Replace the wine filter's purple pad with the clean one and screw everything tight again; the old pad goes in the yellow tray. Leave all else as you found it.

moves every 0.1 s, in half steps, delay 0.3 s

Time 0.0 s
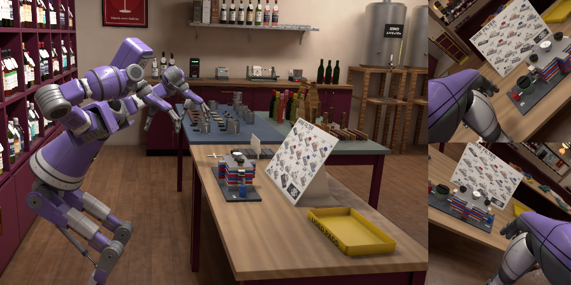C515 R454589625500600500600500496096t515488623i521606624m504606625r487607622e370561583 L480597717500600500400500504096t515512623i521394624m504394625r487393622e444569790

hold
R500498500 L500498500
R500490500e500492500 L500490500e507504496
R498478501e499482498 L498478501e510502493
R498468501e499470498 L498468501e508492494
R500460500e497460499 L500458500e507482492
R500452500e496454502 L499452498e506476490
R500448500499500498500e496452504 L499448498e504474489
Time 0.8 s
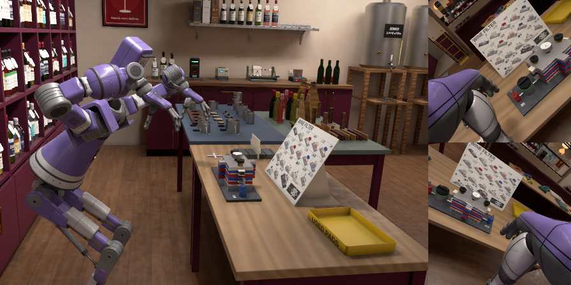C515 R454586625500600500600500496096t515488623i521606624m504606625r487607622e370559583 L480594717500600500400500504096t515512623i521394624m504394625r487393622e445569789

R500452500e496456504 L500454500e503472492
R500456500e496458502 L500458500499500498500e500472496
R500458500e496458502 L500458500e500470496
R500460500e496458502 L500458500e500470496
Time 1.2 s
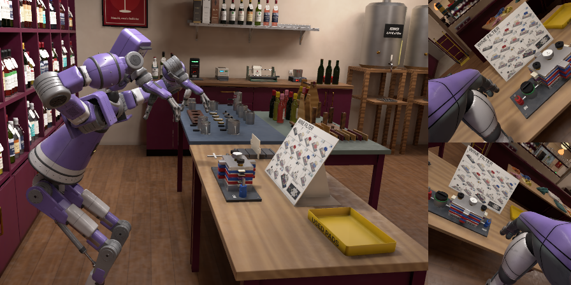C515 R453575625501600500600499496096t515488623i521606624m504606625r487607622e369547584 L480583717500600500400500504096t515512623i521394624m504394625r487393622e446563787

R500464500e496460502 L500462500e500470496
R500464500e496460502 L500464500e500470496
R500458500e496458502 L500460500e499468494
R500456500e496456502 L500456500e499466494
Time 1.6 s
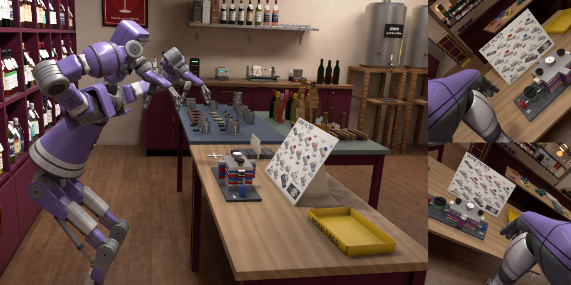C515 R453566625501600500600499496096t515488623i521606624m504606625r487607622e368538585 L480574717501600499400501504096t515512623i521394624m504394625r487393622e446557786

R498460501e496458500 L500460500e498466496
R498458501e494456501 L500458500e496464496
R500458500e495454503 L500458500e496464496
R499460498e494456501 L498460501502500499500e496466496
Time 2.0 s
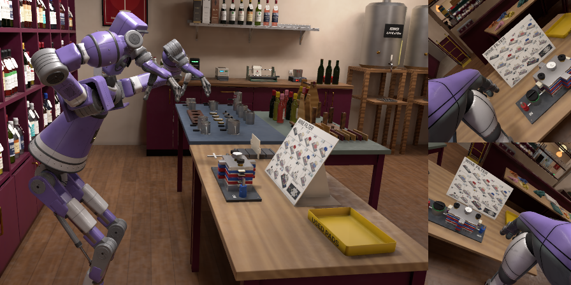C515 R453559625501600500600499496096t515488623i521606624m504606625r487607622e368531585 L480566717501600500400501504096t515512623i521394624m504394625r487393622e446552785

R499458498e494454501 L498458501e496464496
R500458500e494452501 L500458500e494464496
R500458500501500497500e492450502 L500458500e492464497
R498456501e490446503 L500456500e490462498
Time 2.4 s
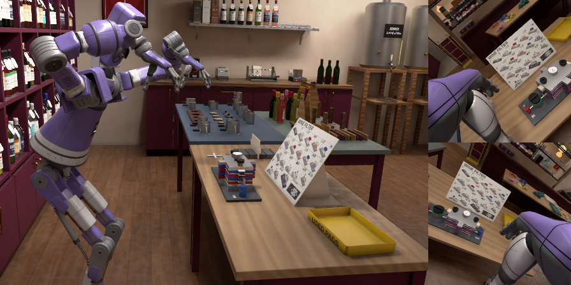C515 R453549625501600500600499497096t515488623i521606624m504606625r487607622e367519586 L480556717501600500400501504096t515512623i521394624m504394625r487393622e445542784

R498456501500500500500e493444504 L500456500499500498500e489462496
R500458500e494442505 L500458500e487464497
R502460499e494442505 L500460500500500500500e487464496
R502464499e494442505 L500464500e486468494
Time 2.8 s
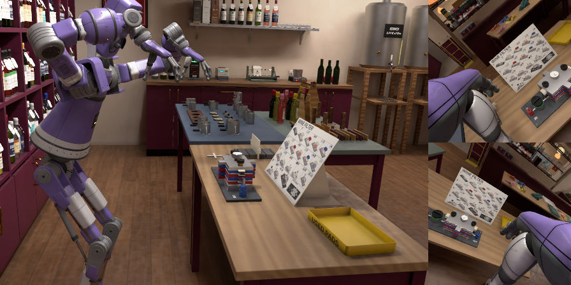C515 R453539625502600500600498497096t515488623i521606624m504606625r487607622e365508586 L480547717501600500400501504096t515512623i521394624m504394625r487393622e443534783

R503474501e496446504 L502476499501500502500e484476495
R504484500501500502500e499460503 L504486498499500503500e488488495
R504498500 L504500500e496504493
R504506498499500503500 L503508501
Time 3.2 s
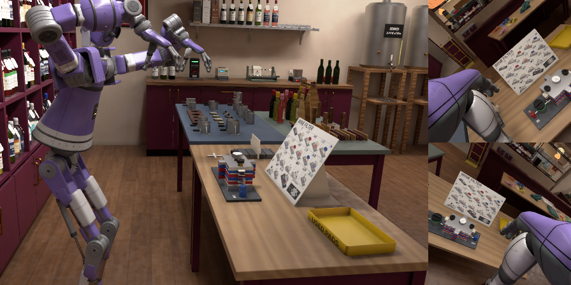C515 R453531625502600500600498497096t515488623i521606624m504606625r487607622e364496587 L479539717501600500400501504096t515512623i521394624m504394625r487393622e440527782

hold
R498494501 L498494501
hold
hold
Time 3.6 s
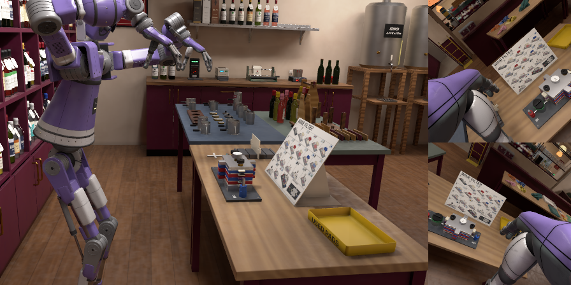C515 R454531625499600500600501497096t515488623i521606624m504606625r487607622e365493588 L480539717500600500400500504096t515512623i521394624m504394625r487393622e439528781

hold
Li501500500r500513502
Li502500500m501500500r500540494
Li502500500m502500500r502561468
Lr503551450
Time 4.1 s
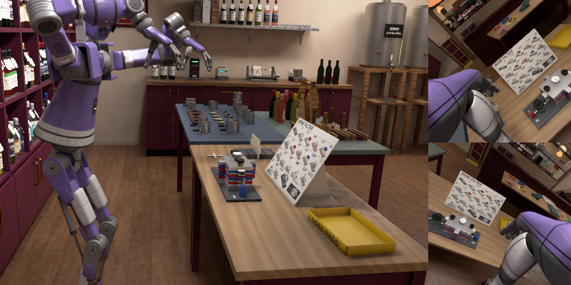C515 R454531625500600500600500497096t515488623i521606624m504606625r487607622e365493588 L480539717500600500400500504096t515512623i521394624m504394625r487393622e439528782

Lr503524453
hold
hold
Lr500500497
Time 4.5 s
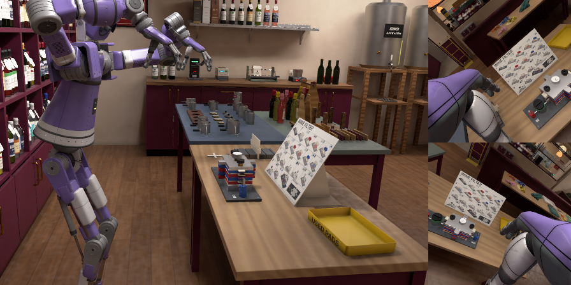C515 R454531625500600500600500497096t515488623i521606624m504606625r487607622e365493588 L480539717500600500400500504096t515512623i523394624m506394625r490459583e439528782

hold
Ri501500500r500487501
Ri502500500m501500500r500460494
Ri502500500m502500500r502439468
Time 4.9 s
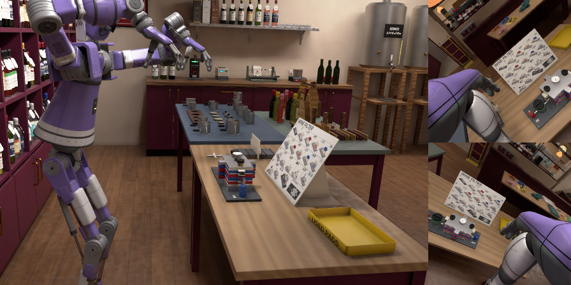C515 R454530625500600500600500497096t515488623i521606624m504606625r487607622e365493588 L480539717500600500400500504096t515512623i523394624m506394625r490460566e439528782

Rm502500500r503449451
Rr503476453
hold
hold
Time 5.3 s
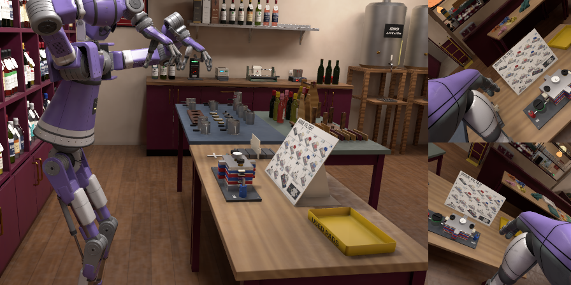C515 R454530625500600500600500497096t515488623i523605624m505606625r488552603e365493588 L480539717500600500400500504096t515512623i523394624m506394625r490460566e439528782

hold
R499500498502502499500r500500499
R499506489503504501500
R500514478504508500500
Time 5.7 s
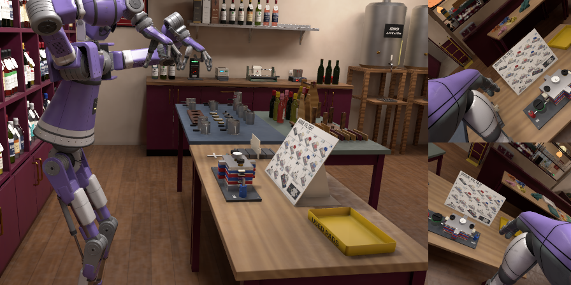C515 R454530625500600500600500497096t515488623i523606624m506606625r490540567e365493588 L480538717500600500400500504096t515512623i523394624m506394625r490460566e439528782

R500524464509512500500
R497534454512516501500
R498548447515520504500e493562468
R501564448516522505500e498574465
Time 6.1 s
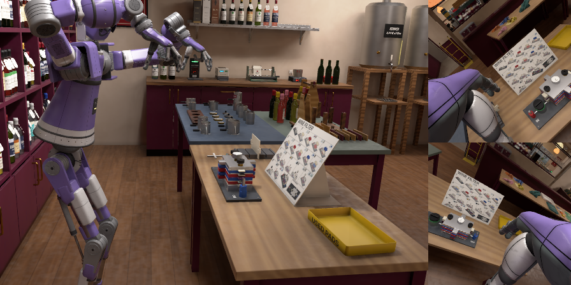C515 R454532622500600503600500492096t515488623i523606624m506606625r490540566e364495587 L480538717500600500400500504096t515512623i523394624m506394625r490460566e439528781

R503578453519522506500e503584467
R504594464521522510500e506596468
R509606482521520512500e521604474
R515612504520516512500e531606482
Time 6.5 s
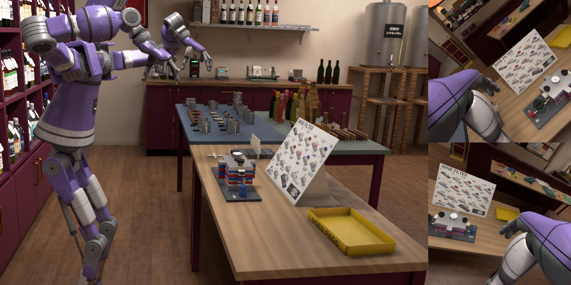C515 R454544612499599515597505478096t515488623i523606624m506606625r490540566e363507580 L480538717500600500400500504096t515512623i523394624m506394625r490460566e439528782

R521616523515512512500e543608492
R526612543509506513500e559608502
R532604564504500512500e574606514
R539590586498494510500e587594526
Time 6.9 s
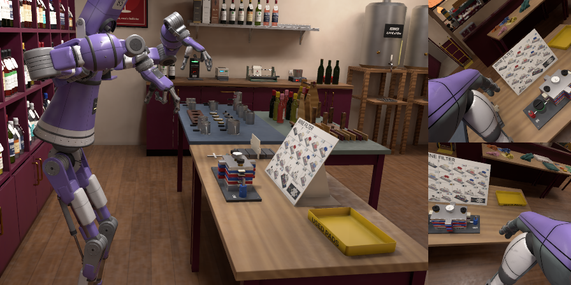C515 R457570611492595532592519466096t515488623i523606624m506606625r490540566e369535574 L480539717500600500400500504096t515512623i523394624m506394625r490460566e439528782

R540582605495490507500e595584537
R541562616490486503500e599566546
R537550622487484497500e602554556
R533532624484484495500e598536561
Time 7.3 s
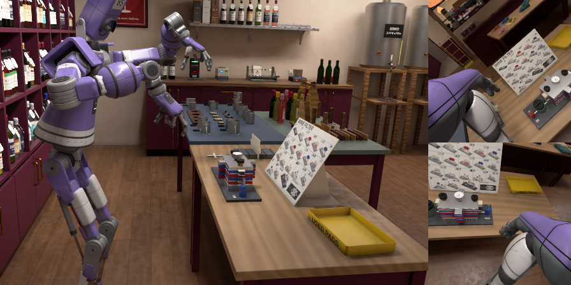C515 R464590628484594532592526469096t515488623i523606624m506606625r490540566e387555579 L480538717500600500400500504096t515512623i523394624m506394625r490460566e439528781

R528518622482484491500e594522567
R524506614482484487500e585510567
R517502601482484487500e574502562
R512496590483484484500e565496559
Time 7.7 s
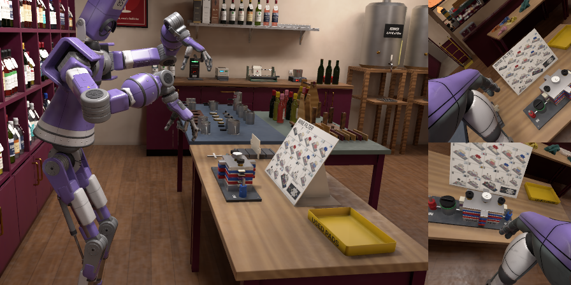C515 R471597654484597519596520478096t515488623i523606624m506606625r490540566e408564593 L480538717501600500400501504096t515512623i523394624m506394625r490460566e439528781

R508492574486486485500e552492550
R505492563488490486500e542490544
R504490547490492489500e531490536
R502494530494494492500e519492524
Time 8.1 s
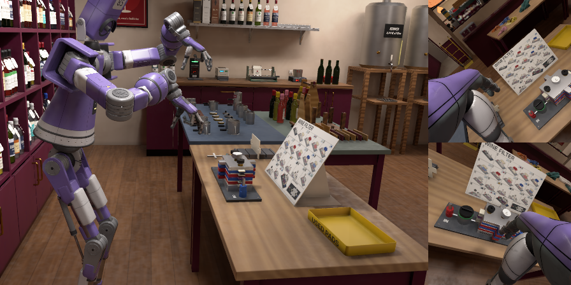C515 R474597673494600505599507487096t515488623i523606624m506606625r490540566e422563605 L480539717500600500400500504096t515512623i523394624m506394625r490460566e439528781

R501498515
hold
hold
hold
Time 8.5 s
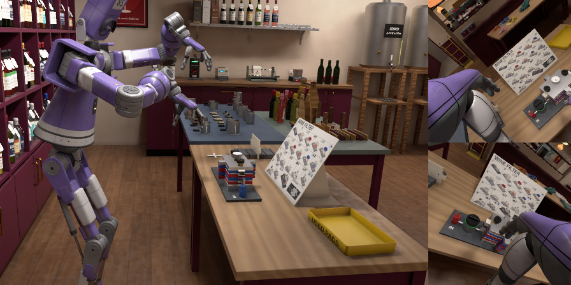C515 R475596680500600500600500491096t515488623i523606624m506606625r490540566e427562611 L480538717500600500400500504096t515512623i523394624m506394625r490460566e439528781

hold
R500506500t500504501i500493501m500496500 L496514497500508500500t500496501i501507501m500504500e495500512
R500512500t500510501i500487501m500490500 L492530497500518500500t500490501i501513501m500510500e488504526
R499518498499500498500t500511501i501486501m500488500 L489544496501528502500t500489501i500514501m500512500e487518531
R499520498t500513500i501488500m500488500 L487552496500534500500t500487500i500512500m500512500e487532531
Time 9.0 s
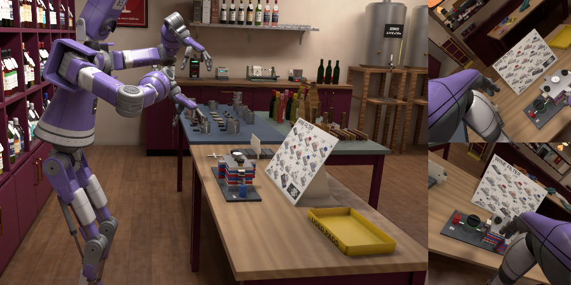C515 R475596680500600500600500491096t515489623i523604625m506606625r490540566e427562611 L480539717500600500400500506096t515511623i523396625m506395625r490460566e439528782

R500522500t500512500i500489500m500488500 L486558494500538500500t500488500i500511500m500512500
R502524499t500512500i500489500m500488500 L486558494500536500500t500487500i500511500m500512500
R502522499t500513500i500490500m500488500 L486556494500536500500t500487500i500510500m500512500
R499524498t500505500i500495500m500494500 L484560495500536500500t500495500i500505500m500506500e484552522
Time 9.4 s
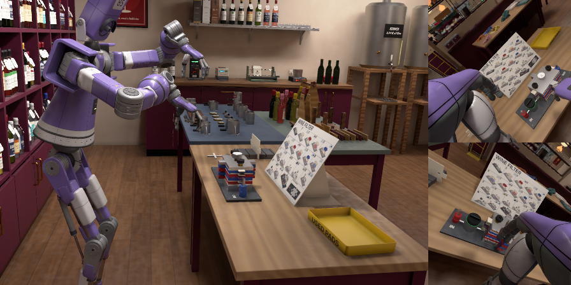C515 R475600680500600500600500491069t515504624i524586626m506590625r490540566e426564611 L477550716500600500404500529069t515496624i524414626m506410625r490460566e436534789

R500522500t500503500i500497500m500495500 L484558495498536501500t500497500i500503500m500505500
R500522500t500503500m500496500 L487558496498536501500t500497500m500504500
R500518500t500499500m500499500 L487558496500536500500t500496500i500503500m500503500
R500514500t500510499i499494499m500495499r500500499 L486558494500536500500t501481497i499510498m500509498r500499498
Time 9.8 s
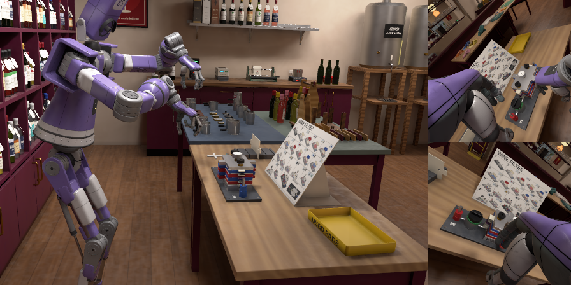C515 R475604679500600500600500491050t515514624i524578626m506580625r490540566e425566610 L474561715500600500413500550049t515486624i524422626m506420625r490460566e434541793

Rt500502500i500499500m500499500r499500500 L483558493500536500500t500498500i500501500m500501500r499500500
Rt500508499i500496499m500495499r500500499 L486558494500536500500t500503500i500497500m501499500r500500501
Rt500498500i500503500m500501500r500500501 L487556496500536500500t499509501
L487558496501536502500
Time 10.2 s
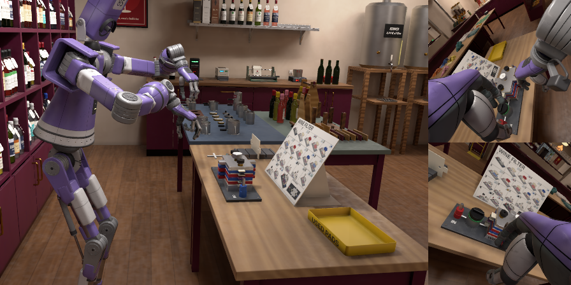C515 R475608679500600500600500491039t515520624i523573625m506575625r490540566e424568610 L471575713501600500433500574030t516474623i523429625m506428624r490459565e429551797

L484558495501536502500m500499500
L484560495500536500500
L486558494499536498500
L486558494500536500500
